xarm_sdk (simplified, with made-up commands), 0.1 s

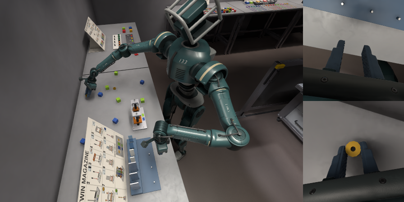R 653 -454 40, 56 12 -82, 21 -98 1, 25. L 421 303 147, 0 0 -100, -34 -94 0, 32. Base. Camera 626 581 919, -34 -58 -74, -86 51 -1
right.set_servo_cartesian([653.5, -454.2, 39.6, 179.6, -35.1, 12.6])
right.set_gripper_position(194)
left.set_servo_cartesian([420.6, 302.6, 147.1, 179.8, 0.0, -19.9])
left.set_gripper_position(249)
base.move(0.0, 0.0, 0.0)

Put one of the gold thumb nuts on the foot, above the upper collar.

right.set_servo_cartesian([627.9, -415.2, 65.4, 179.7, -35.0, 27.6])
right.set_gripper_position(128)
left.set_servo_cartesian([420.4, 302.6, 147.2, 179.9, 0.0, -19.9])
base.move(-0.2, 0.1, 0.0)
